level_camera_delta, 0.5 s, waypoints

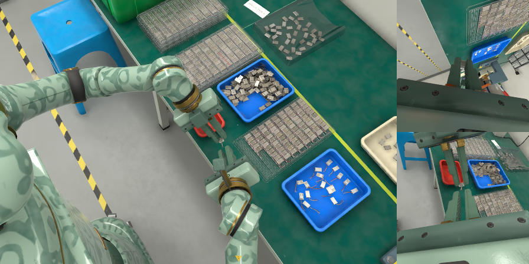R 74 765 295, -6 52 85, 79 -49 36, 9. L 61 787 351, 58 72 -37, 81 -49 32, 10. Camera 915, 1 91 42, 100 -1 0

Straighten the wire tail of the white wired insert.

R500502501499500501501 L504500492498497499490
